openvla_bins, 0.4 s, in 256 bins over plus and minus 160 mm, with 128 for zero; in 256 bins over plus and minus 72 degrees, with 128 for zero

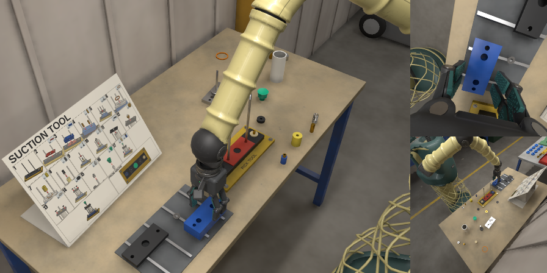R 7 186 1224, -1 72 69, -80 -43 43, 64. Base. Camera 1058, 1 -72 -69

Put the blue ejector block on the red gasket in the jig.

128 139 138 128 128 128 147 128 128 128
